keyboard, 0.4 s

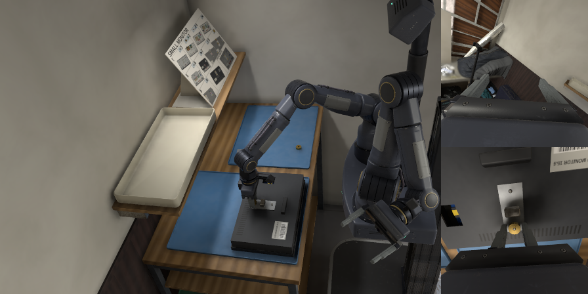R -94 1288 1149, 0 100 0, -27 0 -96, 32. L 206 998 705, -87 8 -48, -47 -35 81, 110. Base. Camera 1370, -11 65 76, 98 17 0

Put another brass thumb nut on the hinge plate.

R> a1 q44
